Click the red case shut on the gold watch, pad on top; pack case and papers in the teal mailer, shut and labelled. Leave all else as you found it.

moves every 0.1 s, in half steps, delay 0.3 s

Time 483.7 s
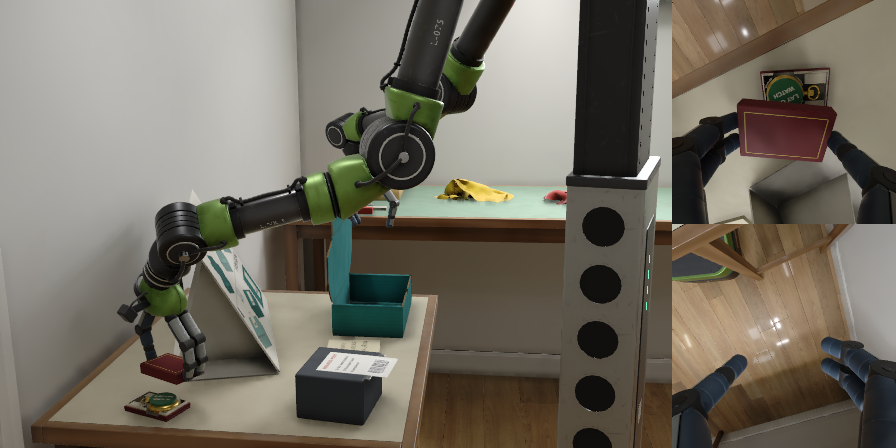C513 R520612746500600500410500544073t500454645i512545647m488545647e559529692 L428626558507600507419502558083t500551646i512451647m488451647e521542552

hold
hold
L497512488t500478498i500518499m500518499
L494524478498500502500t500471496i500523498m500524498
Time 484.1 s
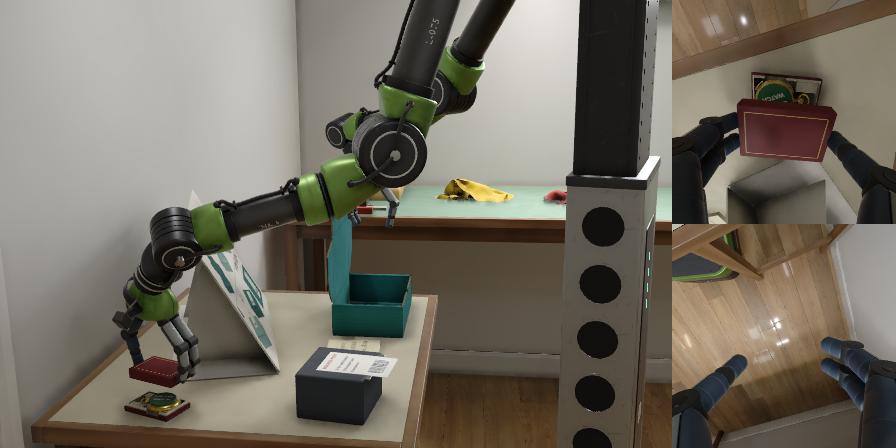C513 R520612746500600500410500544073t500454645i512545647m488545647e559529692 L425627558506599509413500550083t500551646i512451647m488451647e518541551

L492532475i500524498
L492530477500498502500t500471496i500525497m500526497
L495526484
L497524492
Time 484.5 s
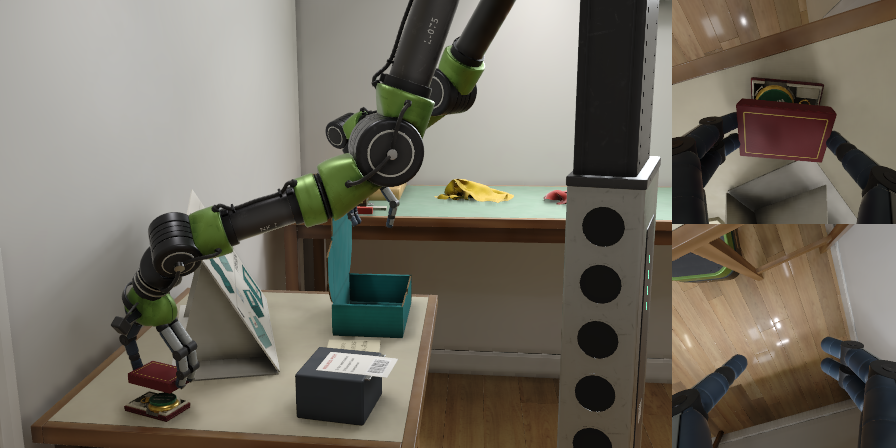C513 R520612746500600500410500544073t500454645i512545647m488545647e559529692 L424630556505599509413500550081t500549645i512451647m488451647e516540551

L500522498
L502522500
L502518500
L502514498
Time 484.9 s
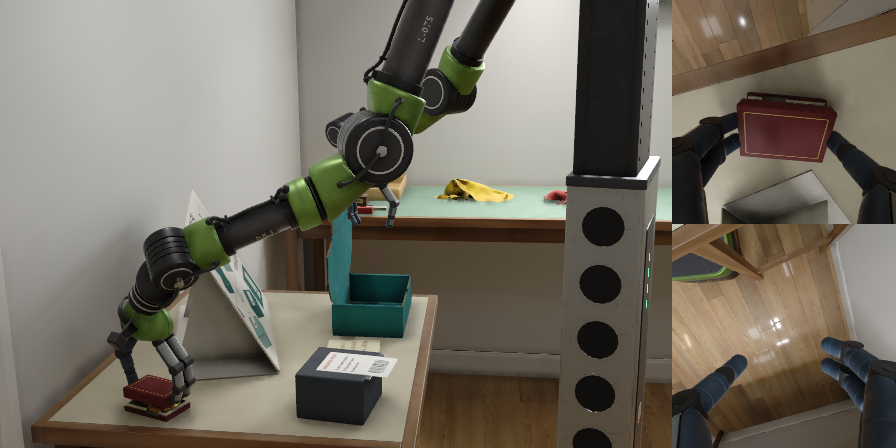C513 R520612746500600500410500544073t500454645i512545647m488545647e559529692 L423634554505599509413500550081t500550645i512451647m488451647e513539550

L502512498
L502512500
L504514500
L504518500
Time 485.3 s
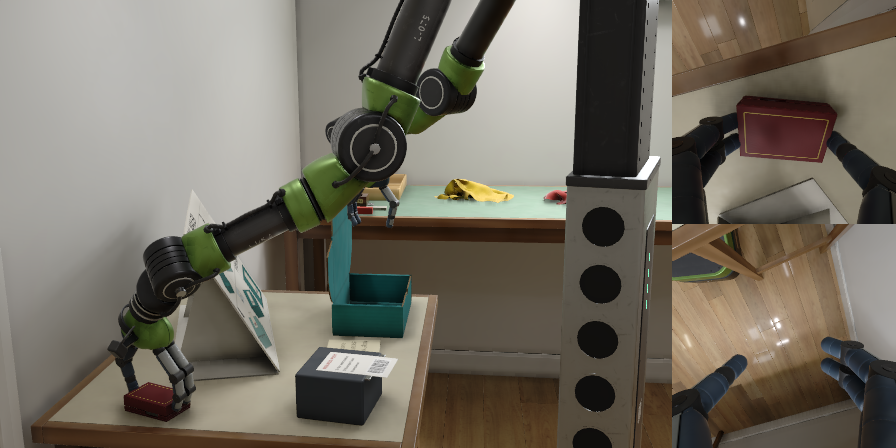C513 R520612746500600500410500544073t500454645i512545647m488545647e559529692 L423637554505599509413500549081t500550645i512451646m488451646e510538549

hold
hold
L504506498500500500500t500471496m500524498
L506498499
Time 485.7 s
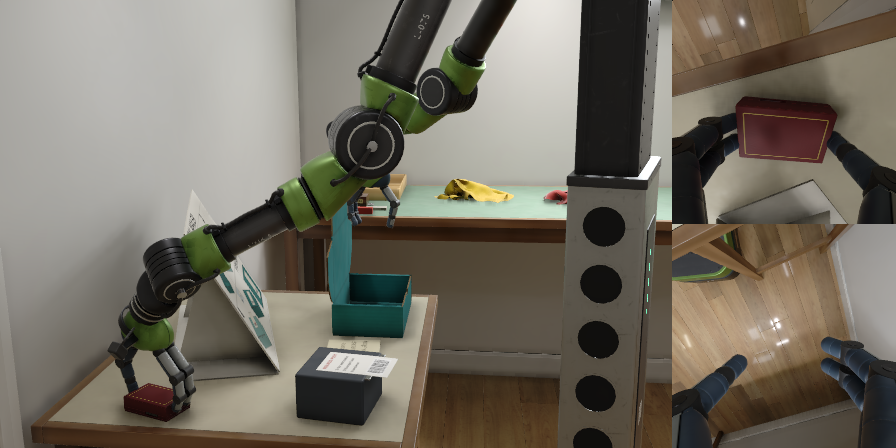C513 R521612746500600500410500544073t500454645i512545647m488545647e559529692 L423638554505599509413500549081t500549645i512451646m488451646e508537549

L506488501
L508478505
L511464511
L513452515
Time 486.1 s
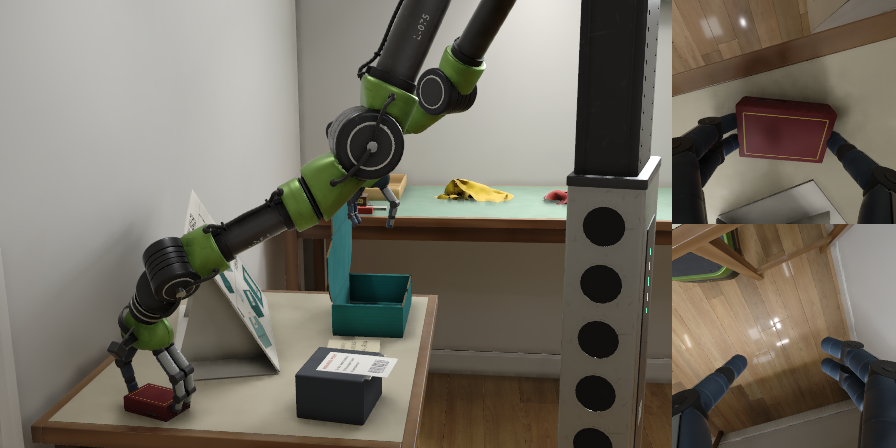C513 R520612746500600500410500544073t500454645i512545647m488545647e559529693 L423638554505600509413500549081t500549645i512451646m488451646e509538549

L514446519
L514448521
L511462515
hold
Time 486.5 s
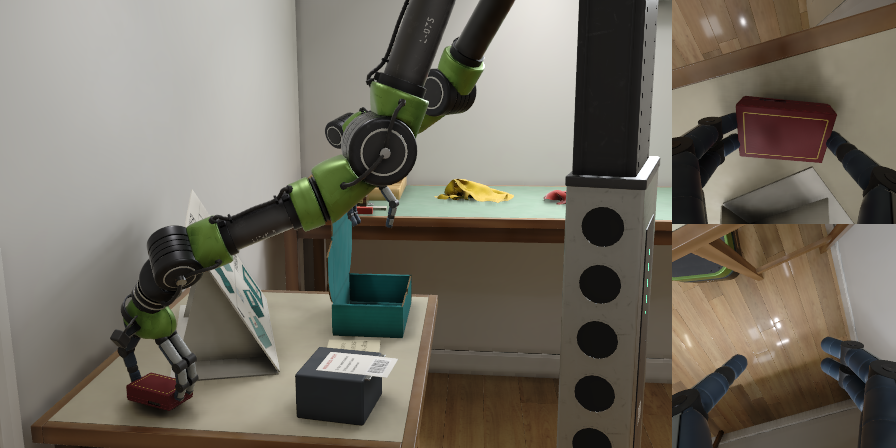C513 R520612746500600500410500544073t500454645i512545647m488545647e559529692 L424633556505599509413500549081t500549645i512451646m488451646e514540550

hold
hold
hold
hold
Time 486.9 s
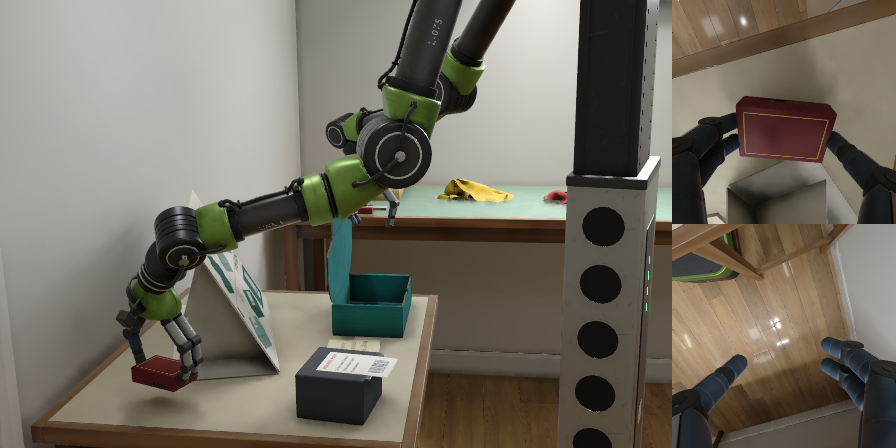C513 R520612746500600500410500544073t500454645i512545647m488545647e559529692 L426627558505599509413500549081t500549645i512451646m488451646e520542552

L546484500492526495500
L590470500483554491500
L625460504479574490500
L635456507477582490500
L634456513479584490500
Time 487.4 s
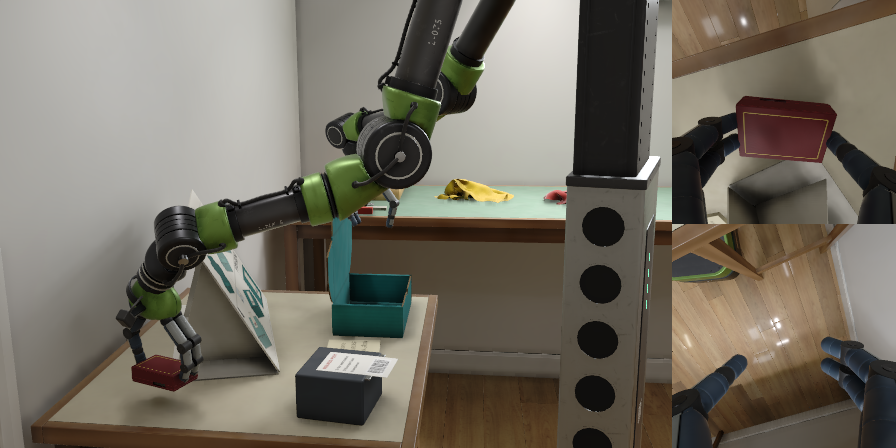C513 R520612746500600500410500544073t500454645i512545647m488545647e559529692 L427627558506600508414501552081t500549645i512451646m488451646e520542552

L630458521479586492500
L623462530483586493500
L617466536486586497500
L612468543490588499500
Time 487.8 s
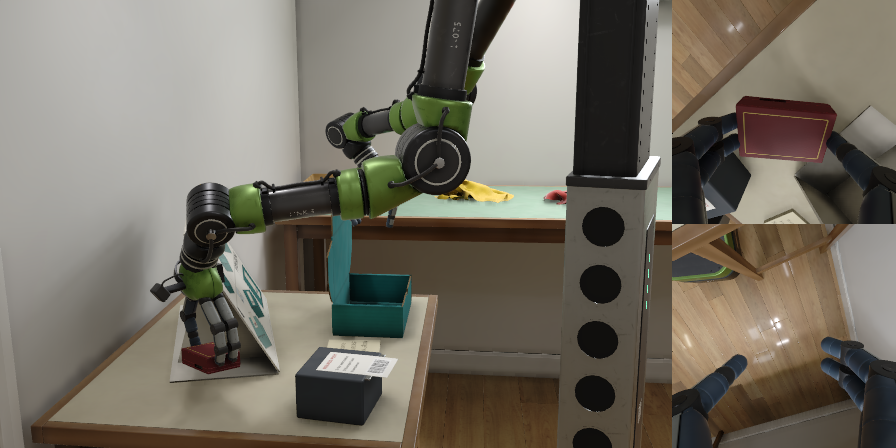C513 R521612746500600500410500544073t500454645i512545647m488545647e559529692 L450619559510599489449515585081t500549645i512451646m488451646e540545554

L607470549492588501500
R502498498 L599470554494588502500
L593472558496588502500
L587476561500588504500
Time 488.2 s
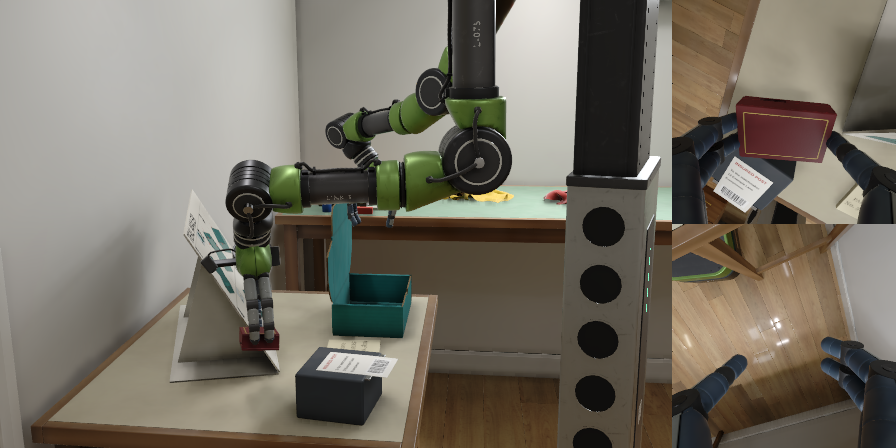C513 R520612746500600500410500544073t500454645i512545647m488545647e559529692 L469614565503597477496523597081t500549645i512451646m488451646e556544553

L582478563502588504500
L576482566504588506500
L572482568507588507500
L570484570509586507500
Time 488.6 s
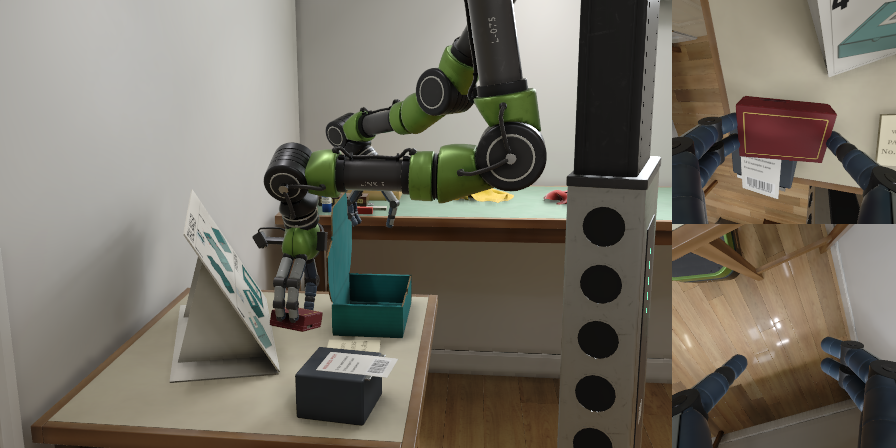C513 R520612746500600500410500544073t500454645i512545647m488545647e559529692 L482610573490597476537526589081t500549645i512451646m488451646e564543549

L568486573509586507500
L565490577509586507500
L561492579509588507500
L557496583509588507500
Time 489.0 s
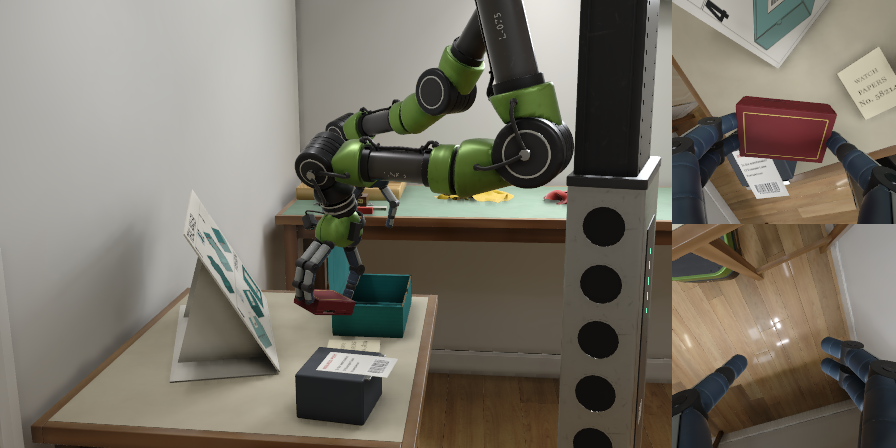C513 R520612746500600500410500544073t500454645i512545647m488545647e559529692 L495606586476596489578526557081t500549645i512451646m488451646e570540539

L553498586509588507500
L550502590509588507500
L548506594507588507500
L544510599503588508500
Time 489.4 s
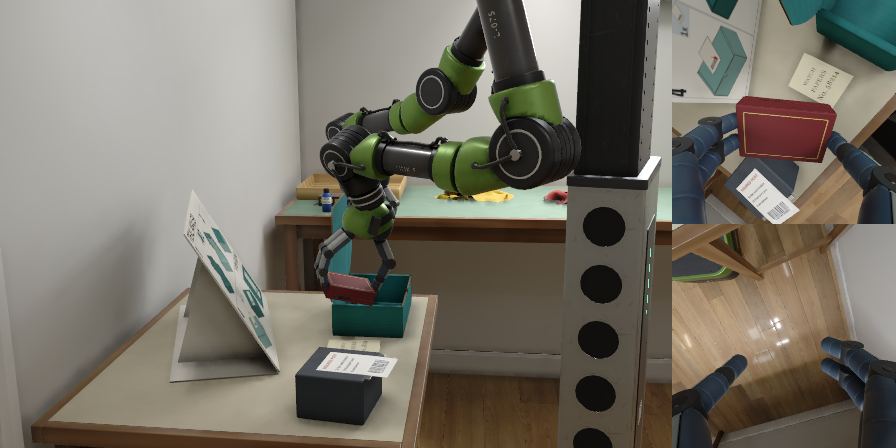C513 R520612746500600500410500544073t500454645i512545647m488545647e559529692 L505605600470595507595529514081t500549645i512451646m488451646e565540533

L541514603499586508500
L533518606495586510500
L529522608493586511500
L523526606487586511500
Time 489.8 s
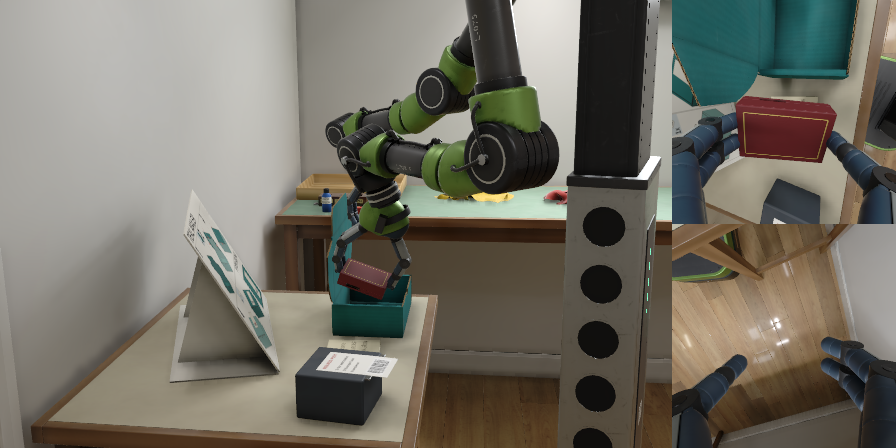C513 R520612746500600500410500544073t500454645i512545647m488545647e559529692 L513607616473593524589534468081t500549645i512451646m488451646e555543536

L517528605483584511500
L510528599477582510500
L504526592471580510500
L499522580465578509500
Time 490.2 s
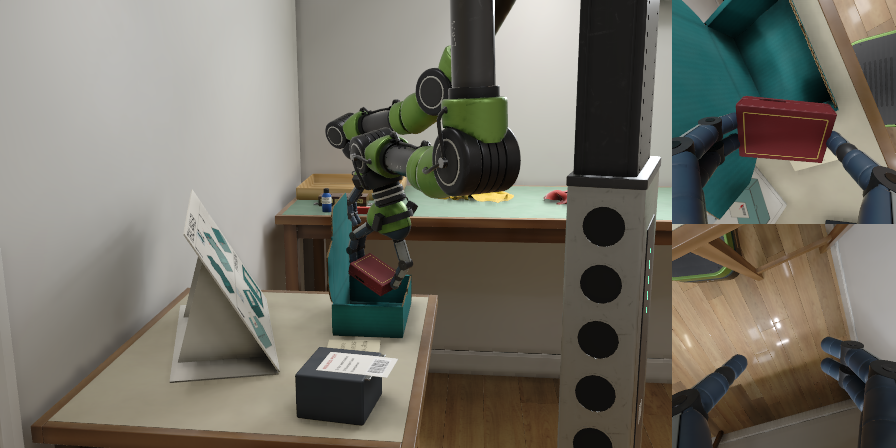C513 R520612746500600500410500544073t500454645i512545647m488545647e559529692 L517611634481593530560535429081t500549645i512451646m488451646e546545551

L494520567460578507500
L490516553456576506500
L488514543456570504500
L492506527466548503500
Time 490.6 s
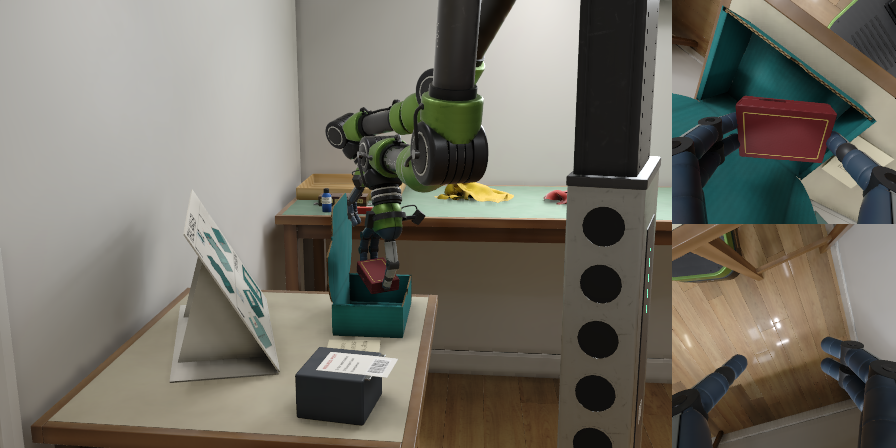C513 R520612746500600500410500544073t500454645i512545647m488545647e559529692 L518616648487596523525526407081t500549645i512451646m488451646e542544568

L497500512482526502500
L500498500
hold
hold
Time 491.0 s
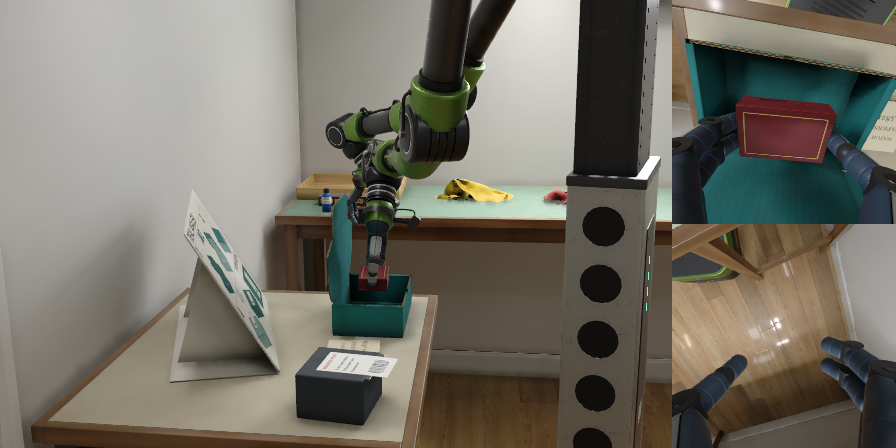C513 R520612746500600500410500544073t500454645i512545647m488545647e559529692 L516619656490599504486503401081t500549645i512451646m488451646e539538589

hold
hold
L494514502
L488532503
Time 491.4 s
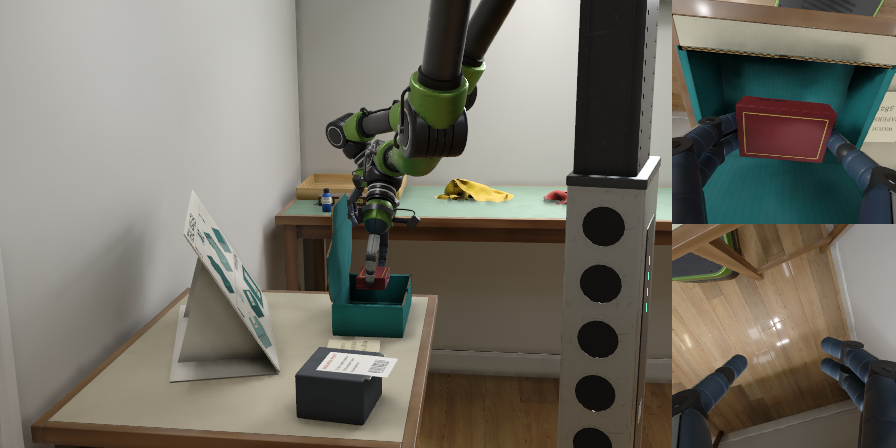C513 R520612746500600500410500544073t500454645i512545647m488545647e559529692 L516619656490599502482500402081t500549645i512451646m488451646e539538590

L488550501
L494560499
L500562498
L502560498
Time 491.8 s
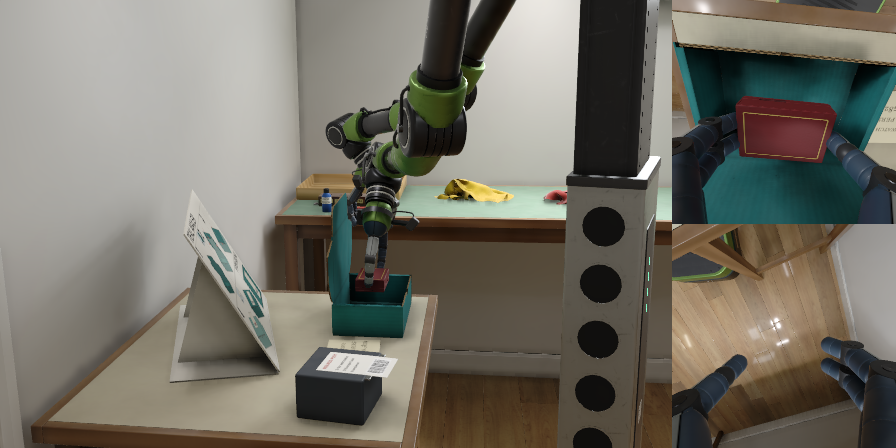C513 R520612746500600500410500544073t500454645i512545647m488545647e559529692 L515622656490599502482500402081t500549645i512451646m488451646e538536593

L502550498
L502538498
L502524496
Lt500478498i500518499m500518499
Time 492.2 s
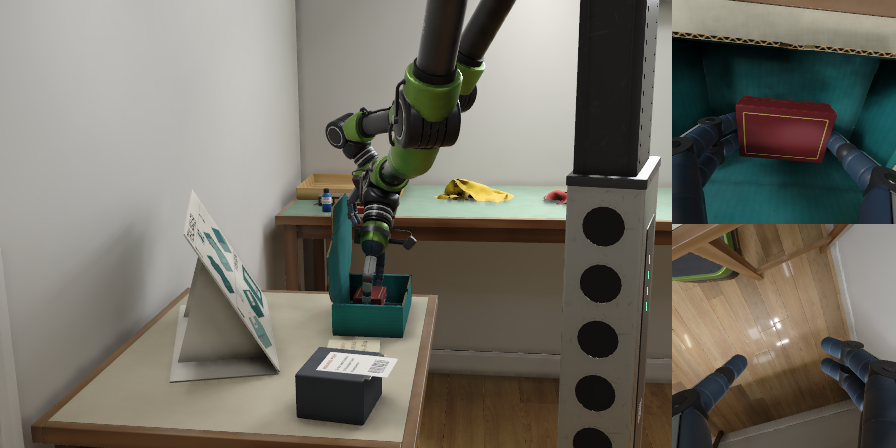C513 R520612746500600500410500544073t500454645i512545647m488545647e559529692 L514631656490599502482500402081t500549645i512451646m488451646e537534598

Lt500492500i500506500m500506500
L500498498t500501500i500499500m500499500
Lt500502500i500498500m500498500
Lt500503500i500497500m500497500
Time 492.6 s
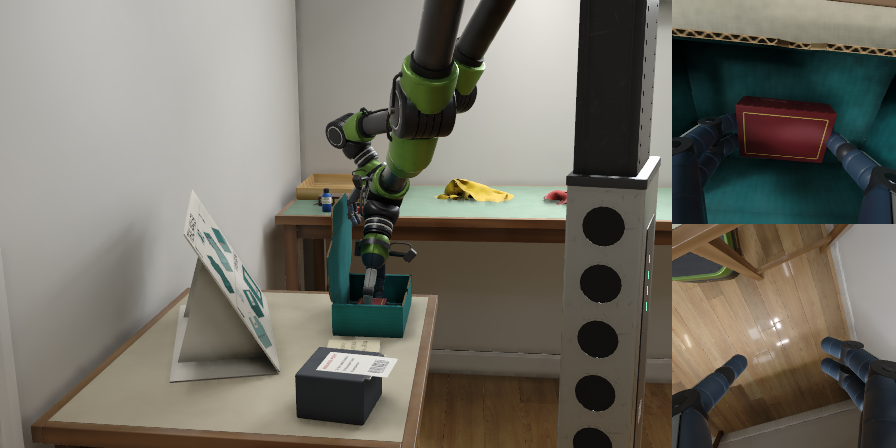C513 R520612746500600500410500544073t500454645i512545647m488545647e559529692 L514637656490599502482500402082t500549645i512451646m488451646e536530604

Lt500504500i500496500m500496500
Lt500507500i500494500m500494500
Lt500505500i500496500m500496500
hold
Lt500500501
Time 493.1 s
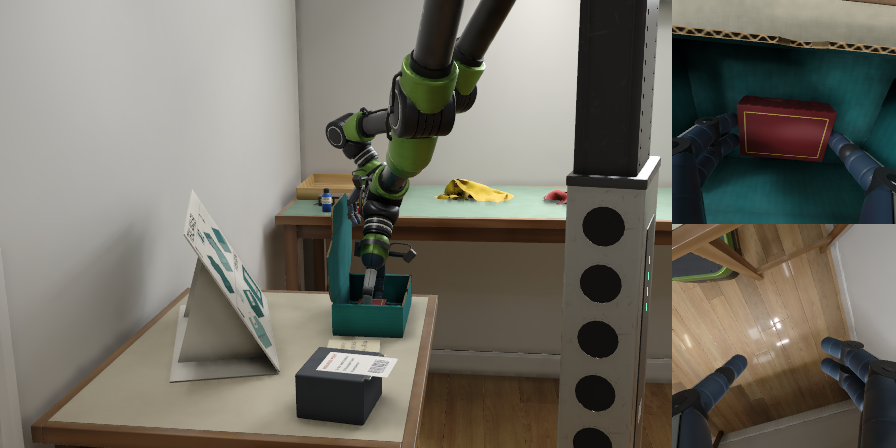C513 R520612746500600500410500544073t500454645i512545647m488545647e559529692 L514637657490599502482500402091t500554645i512446646m488446646e536530604

Li500500501
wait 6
L502496496
hold
hold
hold
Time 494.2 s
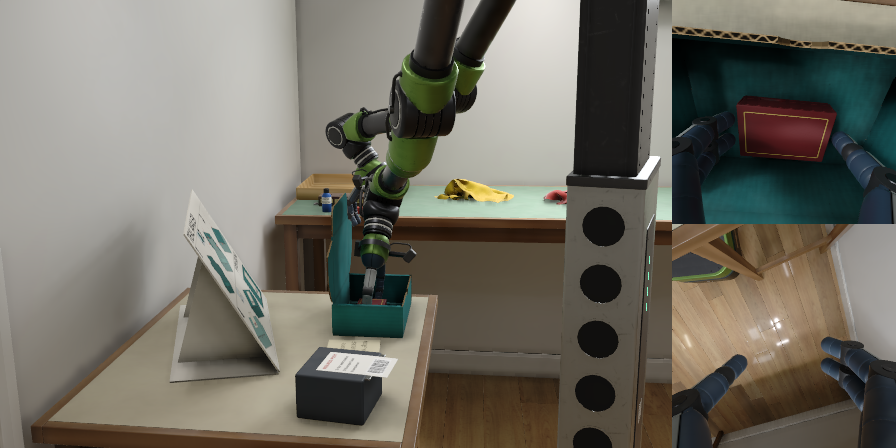C513 R520612746500600500410500544073t500454645i512545647m488545647e559529692 L514637657490599502482500402097t500558646i512443647m488443646e536530604

hold
R460476503498498524500 L500480498
R418454509498496548500 L500460498
R387434512496494569500 L500432496
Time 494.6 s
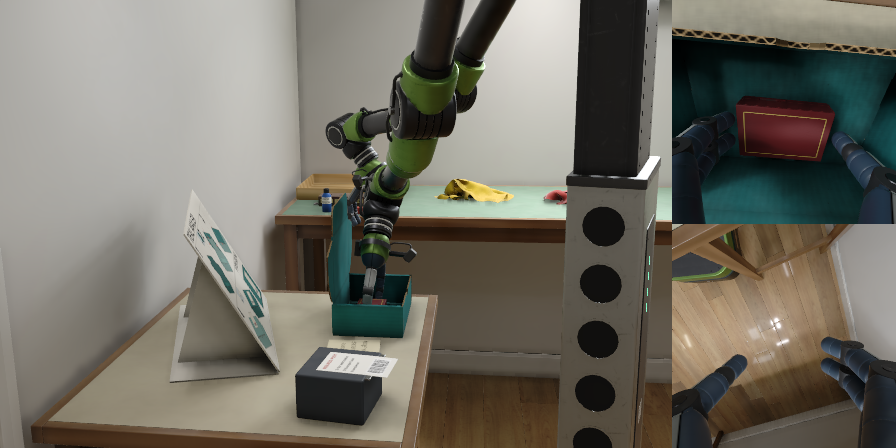C513 R520612746500600500410500544073t500454645i512545647m488545647e559529692 L514636656490599502482500402097t500558646i512443647m488443646e536531603

R378428506496492575500 L502412496502500500500
R377426492494488575500 L504396504512498497500
R380424476492486573500 L509390511523496492500
R386426453490482567500 L514386525543492484500
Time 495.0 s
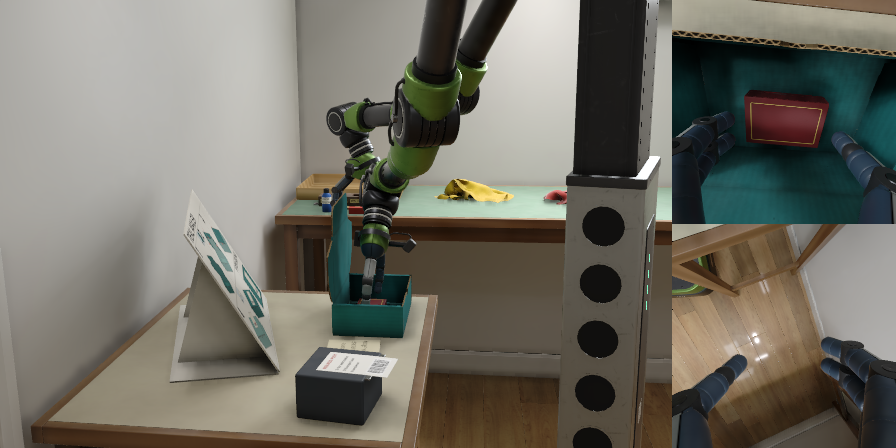C513 R504604748470595498413473542074t500454645i512545647m488545647e561530692 L514628657490599502482500402097t500558646i512443647m488443646e537535595

R392430433487478563500 L515384533560490479500
R402438410485474555500 L509376533568488478500
R413448391484472550500 L498368524571486480500
R425462376483470540500 L483360511565482482500
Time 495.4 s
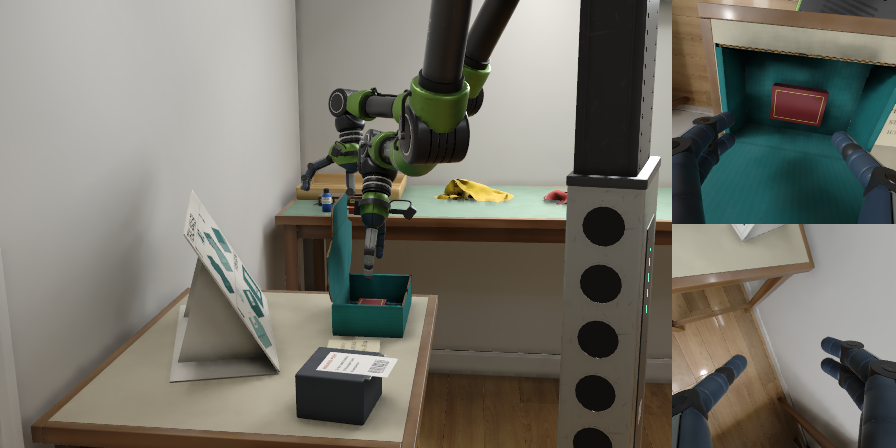C513 R486593744440579491424447537074t500454645i512545647m488545647e562532690 L516612660495598517485516402097t500558646i512443647m488443646e539539586

R436474365485468531500 L470358499559482487500
R446486358484466525500 L455360488553480491500
R453494353486466519500 L440364477548478496500
R461504349487464513500 L423374468540476501500
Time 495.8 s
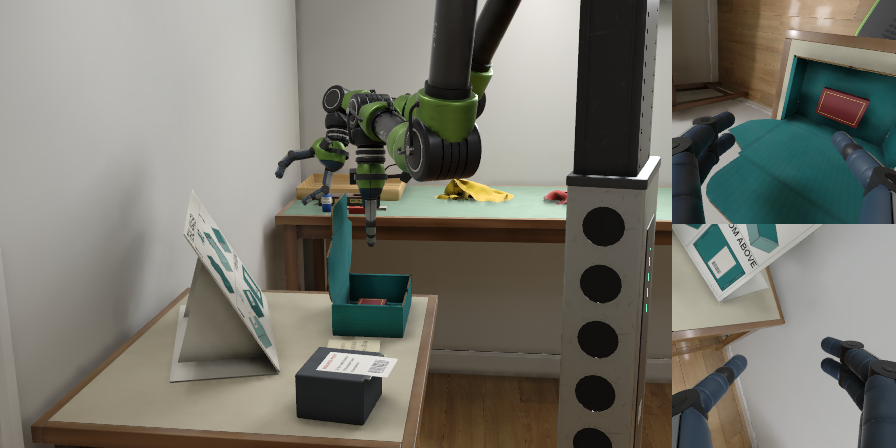C513 R470585724424558471435430530074t500454645i512545647m488545647e563534684 L514587665502583555498555417097t500558646i512443647m488443646e541544567

R469510348491464509500 L411384463534476503500
R477516347494464504500 L396400459527476506500
R483520347496464502500 L386416457521476508500
R489522346500462500500 L374434456513476509500
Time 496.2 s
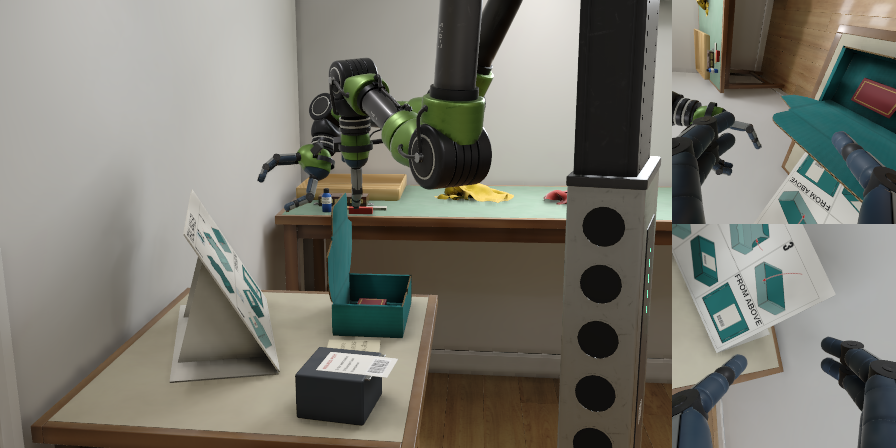C513 R463584699427549453436426523074t500454645i512545647m488545647e561536678 L503566661495567574508574433097t500558646i512443647m488443646e542545560

R493524348502460500500 L366450457507478511500
R499526348506460498500 L358466460501480510500
R503530347508460497500 L356480462497484510500
R511532349512460497500 L353492466495488508500
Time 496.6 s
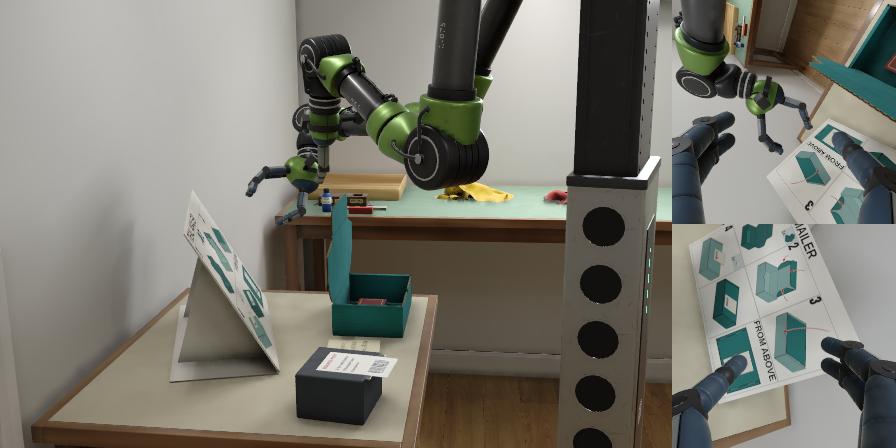C513 R460588677436548439434426512074t500454645i512545647m488545647e560537673 L485555656484560578513580441097t500558646i512443647m488443646e540545560

R517534348514458497500 L353500468493490507500
R523534349518456496500 L351508468490494503500
R528536351522454498500 L351514468488496501500
R532538353526452500500 L353522468488498497500
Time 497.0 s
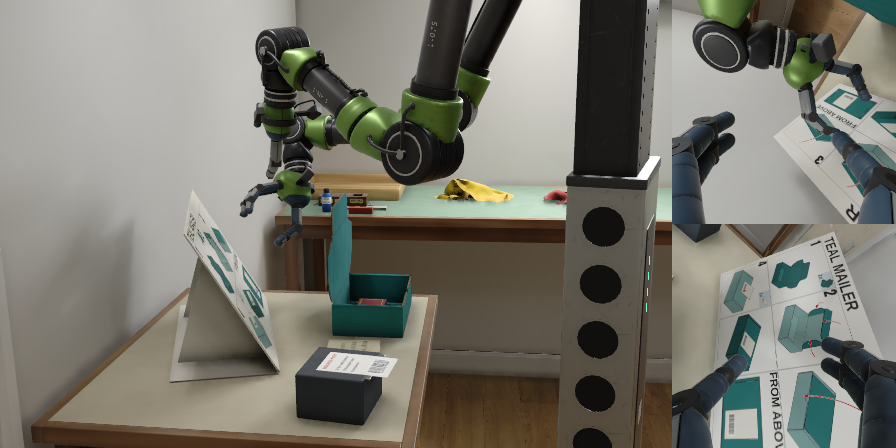C513 R461593652452552429432427492074t500454645i512545647m488545647e557537665 L461552650475560576514580441097t500558646i512443647m488443646e532543566

R540540354530452501500 L355530468487500493500
R546542358536450503500 L359540466489500489500
R555546363543448506500 L364550461491498483500
R564550374549444510500 L380568456494490472500
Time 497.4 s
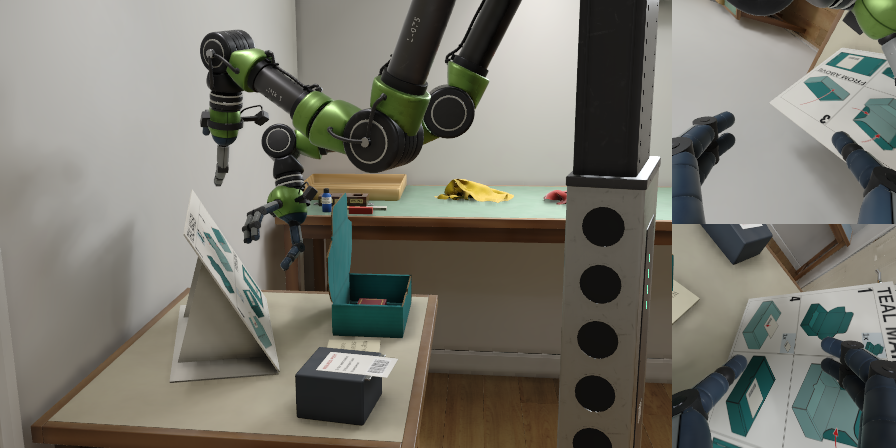C513 R465600627472562426437430466074t500454645i512545647m488545647e555537657 L436555645474565572515576437097t500558646i512443647m488443646e517539572

R575556389553444512500 L400586452495480464500
R586564421559446513500 L433604445496466456500
R594570454565450513500 L465618439496454452500
R600574500565458511500 L496626434494444448500
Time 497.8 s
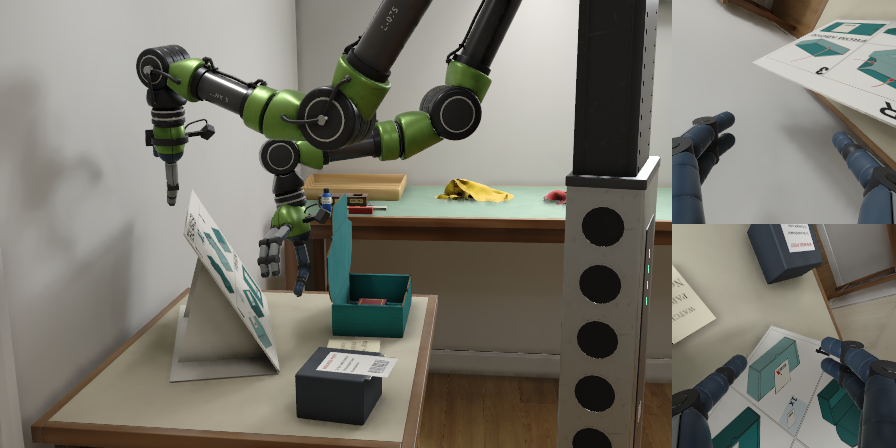C513 R474608605490578438454441433074t500454645i512545647m488545647e555536646 L414564639481571568525570434097t500558646i512443647m488443646e500530576

R603574535565466507500 L517620436492440451500
R602572566560476503500 L522586454493456462500
R595566578556482501500 L514546477494474480500
R568546563540488501500
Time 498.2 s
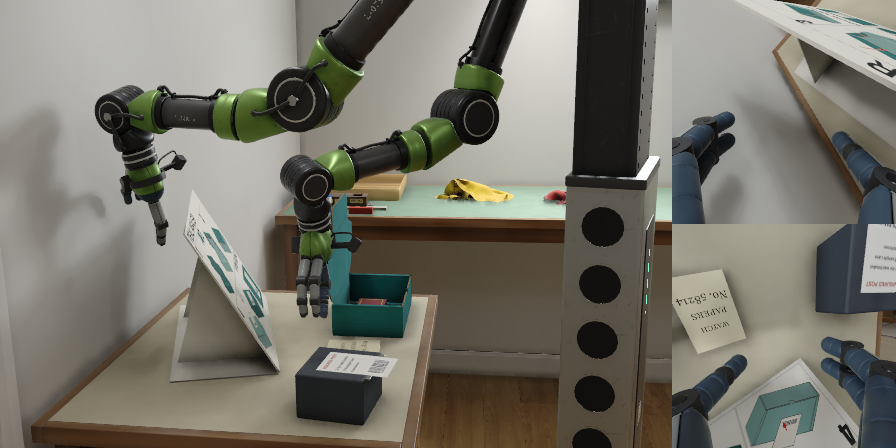C513 R492622600499596473481473406074t500454645i512545647m488545647e563538637 L408587627485578561563555445097t500558646i512443647m488443646e486522575

R537526537
L504498500
hold
hold
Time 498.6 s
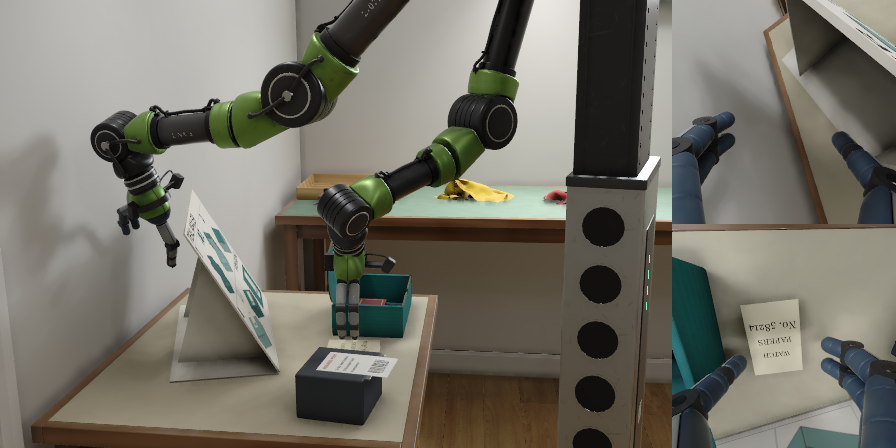C513 R504631611500600498490498401074t500454645i512545647m488545647e569540637 L409593624485581557574548452097t500558646i512443647m488443646e485520574

hold
hold
hold
R506498501 L506498503
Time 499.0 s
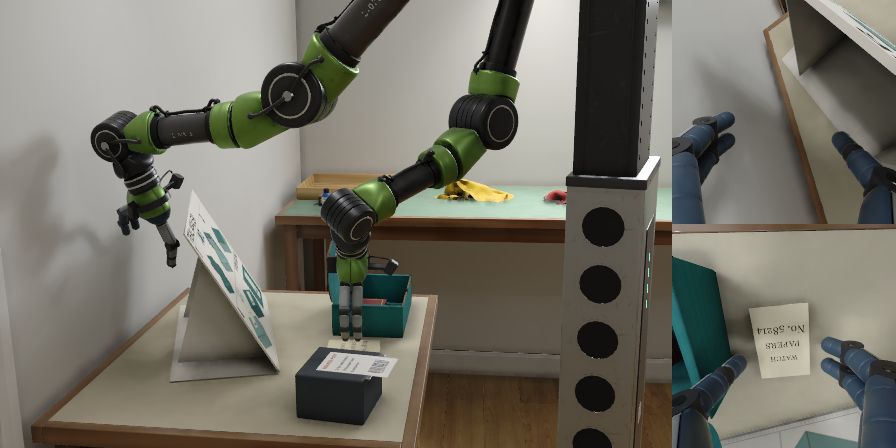C513 R504631611500600499490499401074t500454645i512545647m488545647e569540637 L409593624485581557574548452097t500558646i512443647m488443646e485521574

L506498505
hold
hold
R502498500
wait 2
